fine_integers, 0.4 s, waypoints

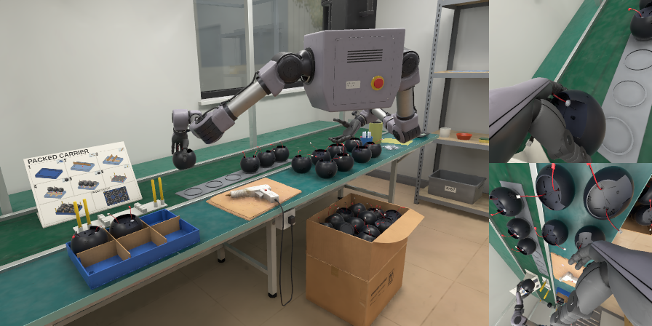R 477 -184 247, -6 98 18, 0 18 -98, 88, tips 15 -5 124, 25 98 125, 5 98 126, -15 98 122, -38 95 107. L 470 600 176, -13 6 -99, -99 -2 13, 96, tips 15 11 123, 27 -111 121, 5 -111 121, -16 -106 121, -40 -103 103. Base. Camera -1084 601 605, 94 -18 -29, -20 -98 -4
47686,-18418,24735,-13906,-517,399,8800,1468,-470,12447,2522,9830,12535,500,9831,12555,-1538,9821,12185,-3814,9483,10680,46965,60038,17604,22027,-21627,-2127,9600,1452,1083,12285,2658,-11142,12133,500,-11149,12094,-1613,-10643,12139,-3985,-10258,10261,0,0,0

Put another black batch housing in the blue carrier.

47718,-18412,24745,-13903,-516,394,8811,1477,-485,12445,2546,9827,12537,500,9848,12555,-1513,9841,12182,-3839,9617,10594,47010,63291,20497,17865,-27811,-272,9241,1652,-2317,12485,2458,-8142,12833,500,-10148,12290,-1633,-10638,12143,-4008,-10256,10260,-15,19,4
